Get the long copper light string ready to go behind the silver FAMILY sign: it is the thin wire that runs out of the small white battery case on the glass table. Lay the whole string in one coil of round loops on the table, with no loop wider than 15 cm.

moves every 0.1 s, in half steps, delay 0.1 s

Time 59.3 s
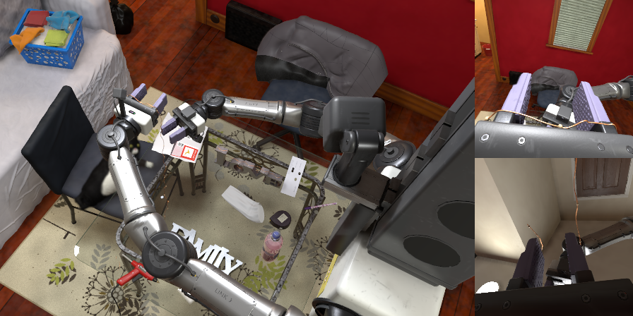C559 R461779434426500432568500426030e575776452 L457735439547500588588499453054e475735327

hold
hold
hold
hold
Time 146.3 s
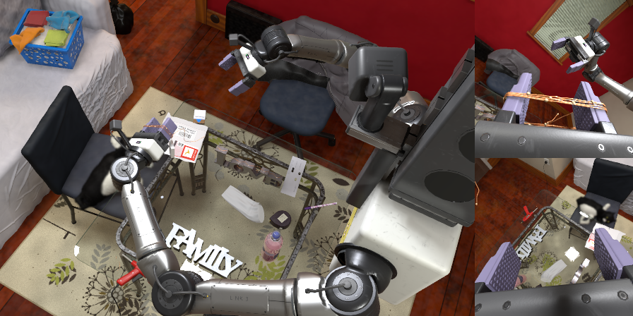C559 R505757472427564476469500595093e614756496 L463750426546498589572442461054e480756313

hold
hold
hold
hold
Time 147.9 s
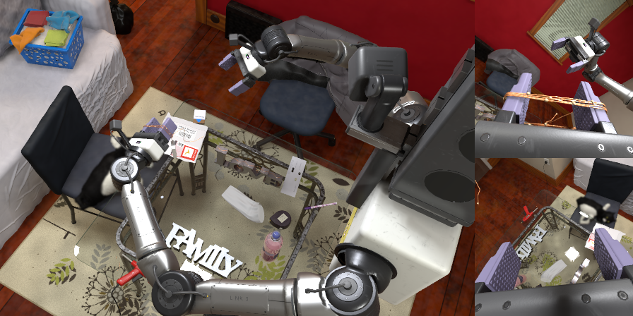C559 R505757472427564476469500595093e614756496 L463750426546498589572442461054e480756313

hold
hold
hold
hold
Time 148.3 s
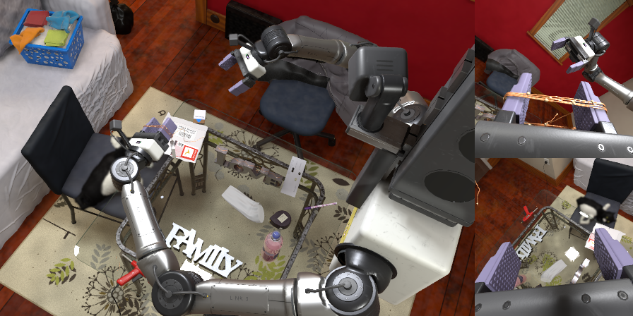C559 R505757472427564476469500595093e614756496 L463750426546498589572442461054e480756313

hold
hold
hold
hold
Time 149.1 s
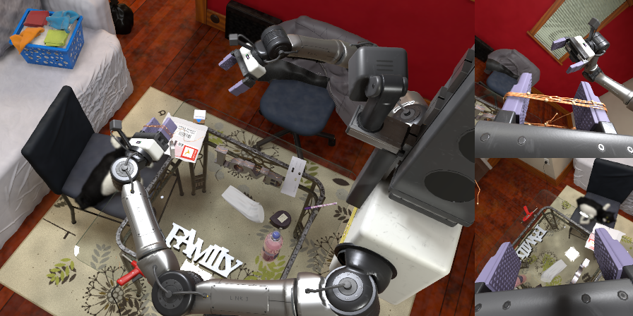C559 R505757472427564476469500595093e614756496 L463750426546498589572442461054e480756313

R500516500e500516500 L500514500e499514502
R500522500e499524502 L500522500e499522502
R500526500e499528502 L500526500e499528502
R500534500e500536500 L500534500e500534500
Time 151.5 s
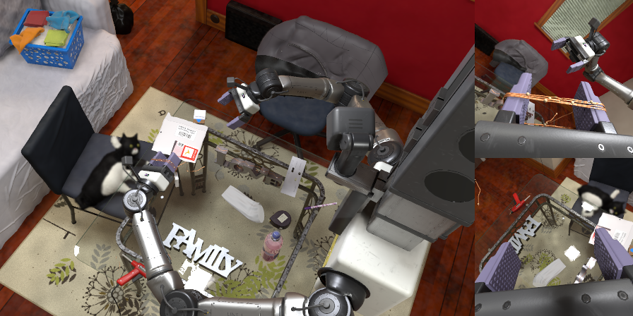C559 R505804472427564476469500595093e614803496 L463796426546498589572442461054e481802314

R500540500e500540500 L500540500e500540500
R500538500e500540500 L500538500e499538502
R500540500e500540500 L498540499e500540500
R501542498e500540500 L500540500e500540500
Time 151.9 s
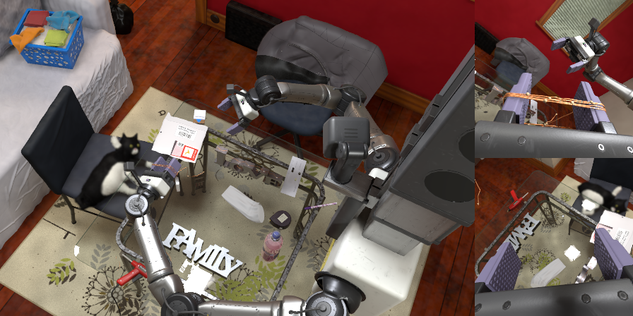C559 R505812472427564476469500595093e614812496 L463805426546498589572442461054e481811314

R500540500e500540500 L500542500e500540500
R500540500e500540500 L500540500e500540500
R500540500e500540500 L500540500e500540500
R500540500e500538500 L500538500e500540500
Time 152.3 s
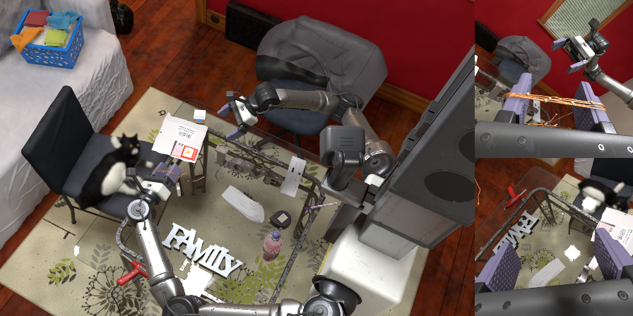C559 R505821472427564476469500595093e614820496 L463813426546498589572442461054e481819313

R500538500e499538502 L500538500e500538500
R500540500e500540500 L500542500e500540500
R500540500e500540500 L500540500e500540500
R500538500e500540500 L500538500e500538500
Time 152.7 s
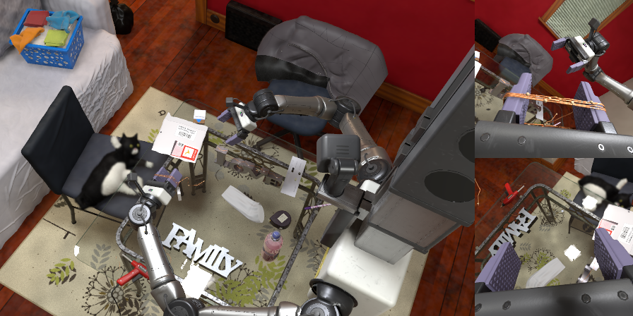C559 R505829472427564476469500595093e614828496 L463822426546498589572442461054e481828313

R500538500e500540500 L500538500e499538502
R500540500e500540500 L500540500e500540500
R500540500e500540500 L500540500e500540500
R500538500e499538502 L500538500e500538500
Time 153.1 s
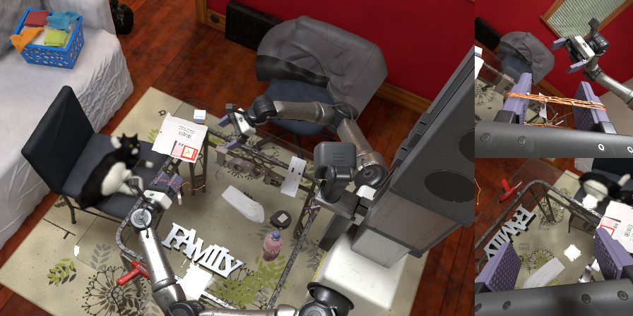C559 R505838472427564476469500595093e614837496 L463830426546498589572442461054e481836314

R500538500e499538502 L500538500e500538500
R500542500e500540500 L500540500e500540500
R500540500e500540500 L500540500e500540500
R500538500e498540499 L500540500e499540502
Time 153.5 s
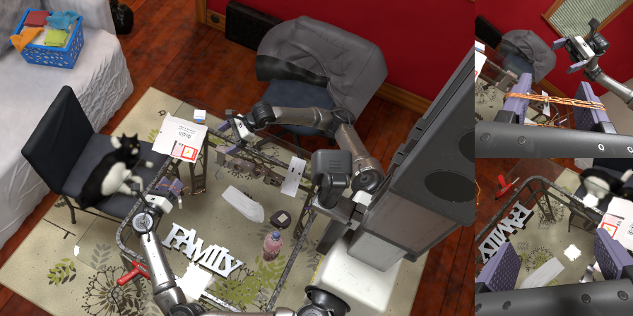C559 R505846472427564476469500595093e614845496 L463838426546498589572442461054e480844313

R500538500e500540500 L500540500e500540500
R500538500e500540500 L500536500e500538500
R500534500e497536501 L500532500e498536499
R500526500e496532502 L500524500e497530501
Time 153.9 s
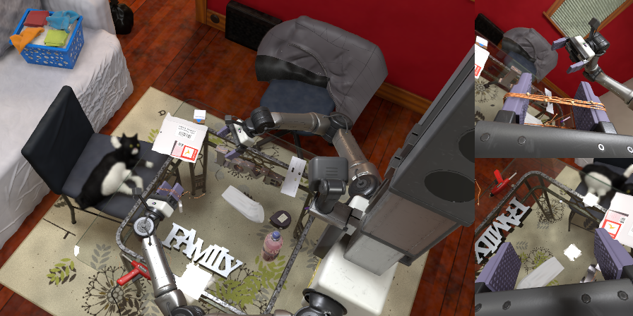C559 R505854472427564476469500595093e614853496 L463846426546498589572442461054e480852313

R500518500e497524501 L500518500e497522501
R500510500e500512500 L500510500e500512500
Re500504500
hold
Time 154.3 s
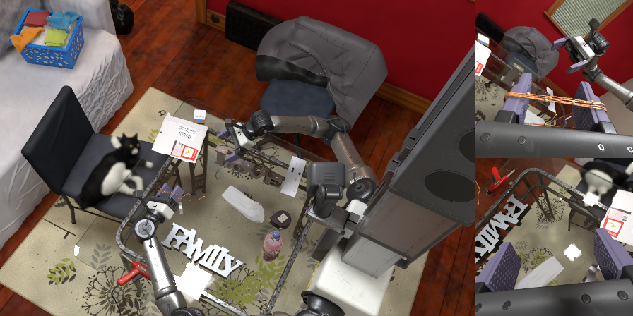C559 R505857472427564476469500595093e614856496 L463849426546498589572442462054e480855313

L500502500
hold
hold
hold
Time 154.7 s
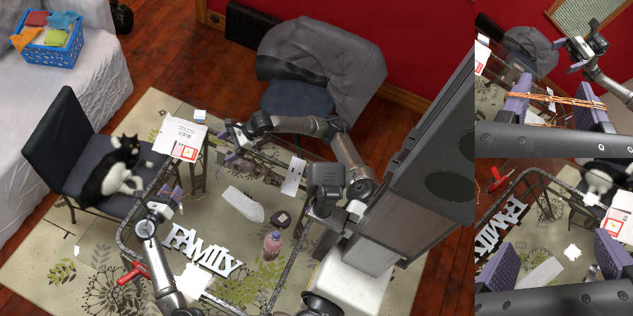C559 R505857472427564476469500595093e614856496 L463849426546498589572442461054e480856313

hold
L507508504
L517520510497500501500
L534540520496502502500
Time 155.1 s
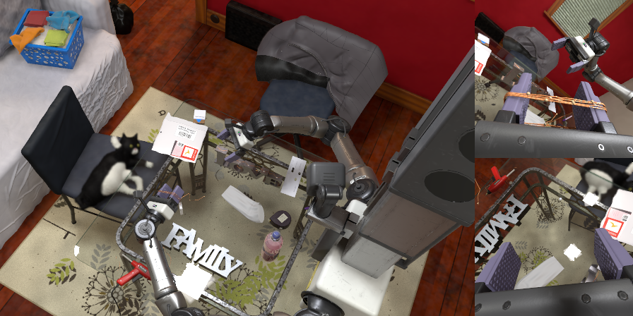C559 R505857472427564476469500595093e614857496 L464851427546498589572442462054e481856314

L548558528495500504500
L560570536494500503500
L566576537494500503500
L565578539492500505500
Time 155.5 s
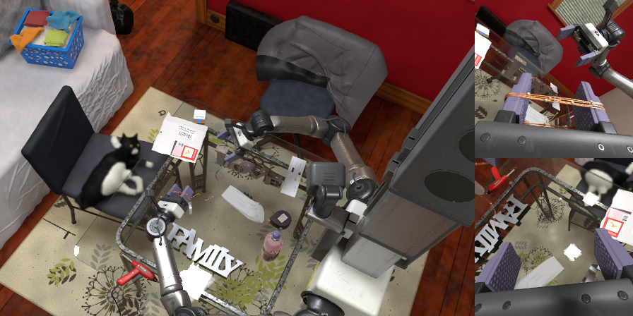C559 R505857472427564476469500595093e614857496 L474863433546503589573442463054e483862317

L565580539492500505500
L569580541492500505500
L570580539491500504500
L568580538491500504500
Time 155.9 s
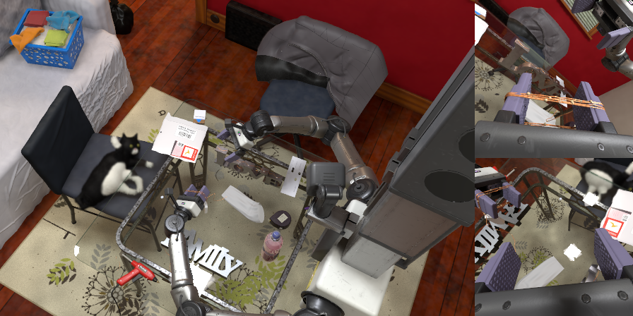C559 R505857472427564476469500595093e614857496 L488880442546509588575443467054e488869323

L565578539494500503500
L564578538492500505500
L560576533490500506500
L544572524485500510500
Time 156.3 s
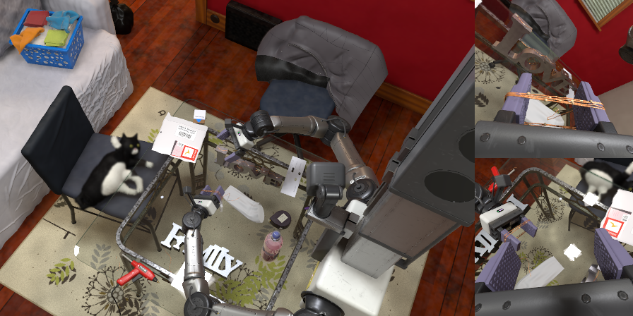C559 R505857472427564476469500595093e614857496 L502896450546515587577444470054e494875331

L527568514480500514500
L508558502475502518500
L496554495472502520500e483462520
L489548491471502522500e480454526
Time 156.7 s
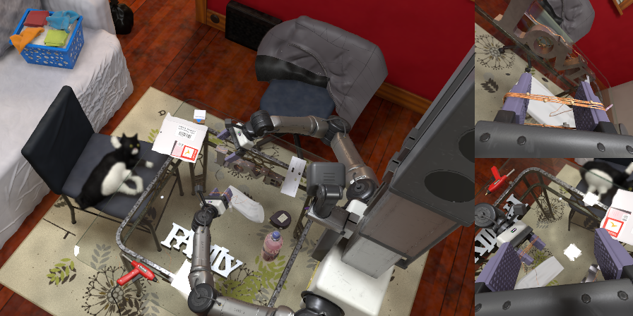C559 R505857472427564476469500595093e614857496 L507910452544533583582448477054e493871336

L487548490470504524500
L482540492471506525500
L478532494471506525500
L478526494472506523500
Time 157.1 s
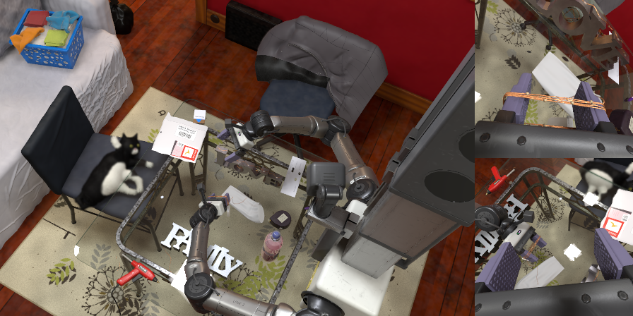C559 R505857472427564476470500595093e614857496 L504919450539556573590458484054e490859343

L474524494472506523500
L476524493471508525500
L475522495471510525500
L475520495472510523500
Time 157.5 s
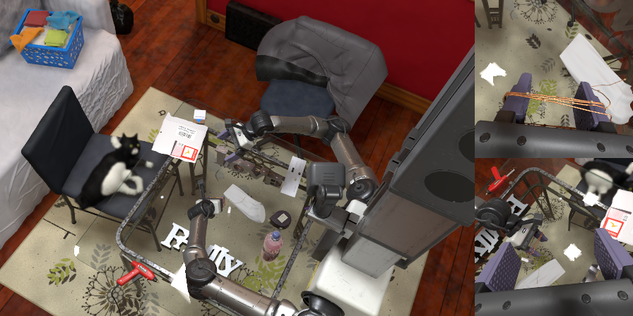C559 R505857472427564476469500595093e614857496 L499924449531576558595471487054e491849352

L476518493472510523500
L477514491471510522500
L479514492472510520500
L478512494474508520500
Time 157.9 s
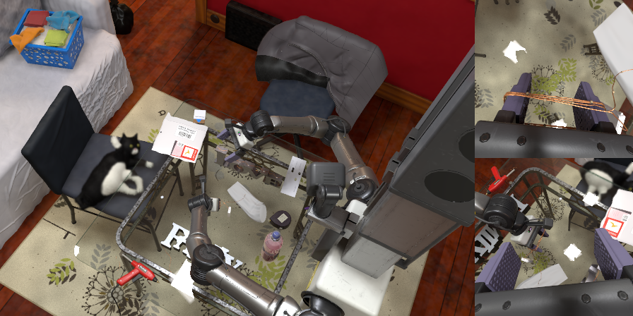C559 R505857472427564476469500595093e614857496 L494928447521590539597484484054e496845361

L482512494475508518500
L487508495483506513500
L492504498490504508500
R500500500 L495502497495502504500
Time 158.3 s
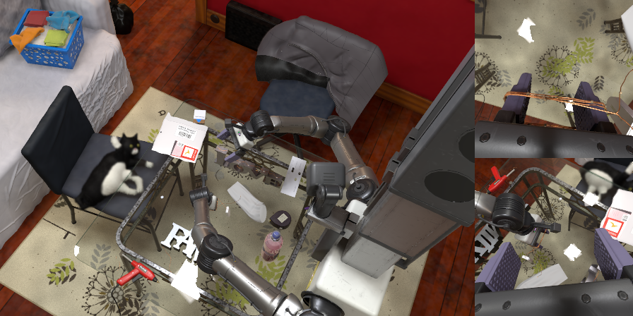C559 R505857472427564476469500595093e614857496 L490930446513596524598492481054e500844366

L500500500
hold
hold
hold
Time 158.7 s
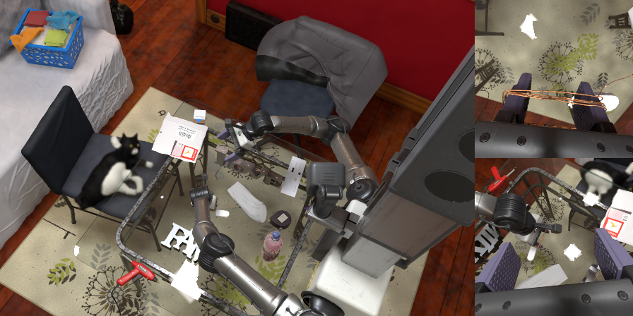C559 R505857472427564476469500595093e614857496 L490930446512597523598493480054e501844367

hold
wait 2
L501500503500498500490
L501498503500498500490
L501498503501498498490
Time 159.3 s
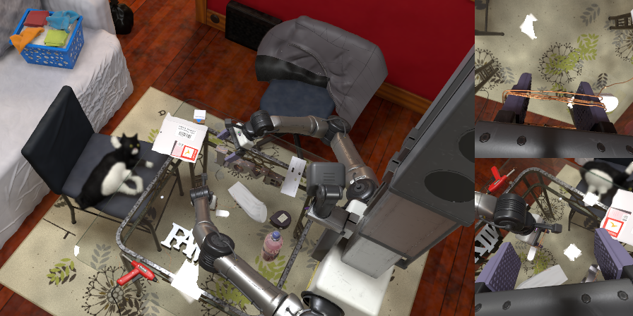C559 R505857472427564476469500595093e614857496 L490930446512597523598493481053e501844367

L498496499
L499494497500500500497
L499490497
L498488499
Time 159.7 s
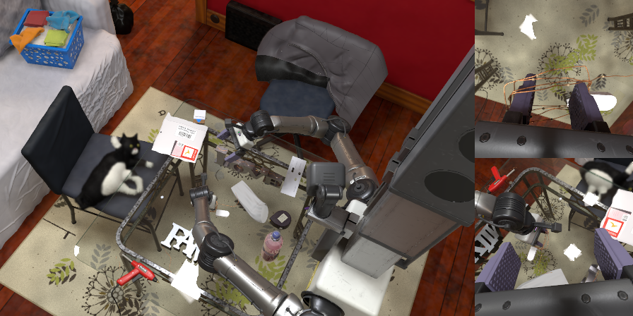C559 R505857472427564476469500595093e614857496 L490928446512597523598492481044e500843366

L497486498
L498484496
L499484495
L499480495
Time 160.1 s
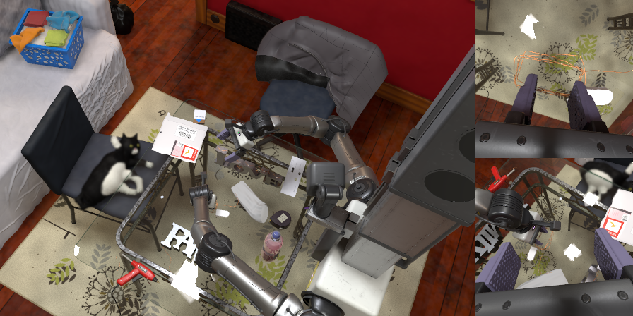C559 R505857472427564476469500595093e614857496 L490925445512597523598492481041e498840365

L496478495
L496476495
L497474494
L499474495
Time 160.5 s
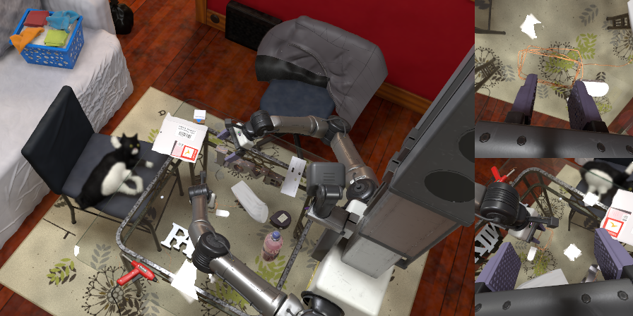C559 R505857472427564476469500595093e614857496 L489920444512597523598492481041e496835364

L497476494
L498482496
L499490497
L500494500
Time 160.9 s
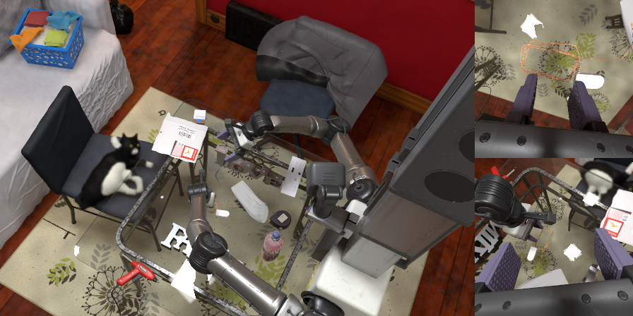C559 R505857472427564476469500595093e614857496 L489916443512597523598492481041e494832362

hold
hold
hold
R500506500502502497460 L499490495500500500505
R499514497502506492460 L497474489
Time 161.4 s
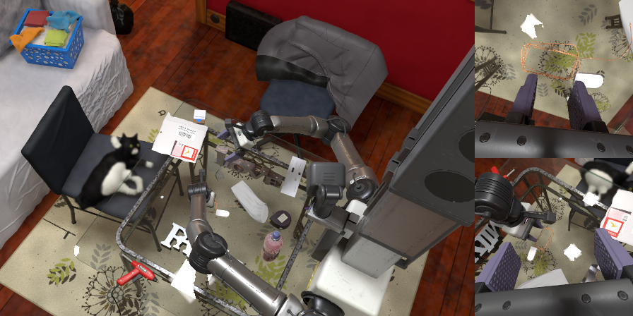C559 R505857472427565477470500595093e614857496 L489915443512597523598492481041e494831362

R497526494504512486460 L491450476
R495538492505516480500 L487432462502502501540
R495548492505520475500 L481422445505504503540
R495552492505522473460 L477424428509504505540
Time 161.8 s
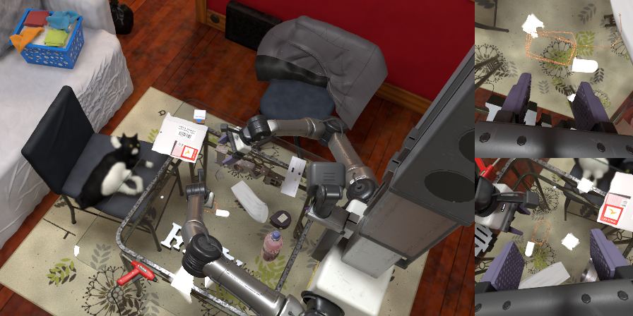C559 R504865471435575487481500598075e609858495 L486903436511596525598494480063e488818353

R494556490504522470460 L474430415514504508500
R493558484504522470460 L470438408517506510500
R487566478502522469460 L468442405518508508500
R481572470499522469460 L469442403518508508500
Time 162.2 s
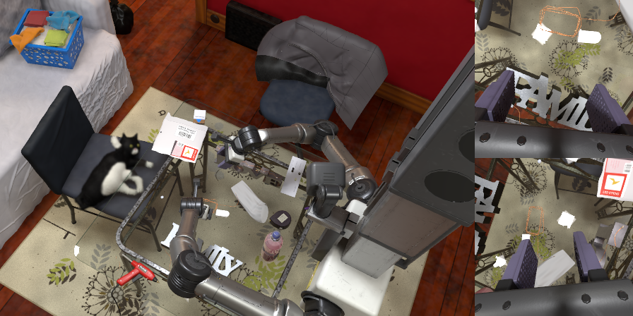C559 R503877468451587498497501600039e600861492 L481889417506593536597503476094e481801332

R472578460499522469461 L469442403517508510500
R468582456497522470500 L471442404517508510500
R466584455497522470500 L469442403517508510500
R469584454498522468500 L470444406517508510500
